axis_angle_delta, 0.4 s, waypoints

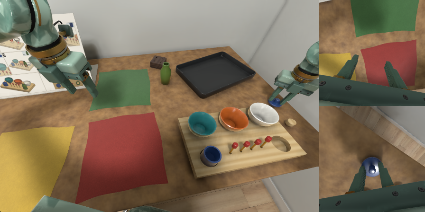R 654 -404 24, -1 -1 -100, -39 -92 1, 30. L 421 292 166, 8 -1 -100, -1 -100 1, 64. Base. Head 11 51. Camera 196 15 441, 61 12 -78, 20 -98 0

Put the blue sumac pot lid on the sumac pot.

right position: -0.1 0.0 -0.3; rotation: 0.04 -0.89 -0.45 0.1; gripper: 2.5
left position: 0.0 0.0 0.0
base: 0.0 0.0 0.0
